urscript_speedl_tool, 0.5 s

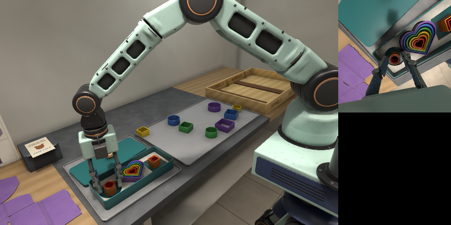R -214 492 526, 1 100 0, 93 -1 37, 47. Base. Camera 535, -2 44 90, 100 6 0

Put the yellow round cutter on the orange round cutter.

speedl(in_tool([0.021, 0.052, -0.099, 0.00, 0.00, 0.02]), a=5)
rq_move(155)
set_base([0.000, 0.000, 0.000])
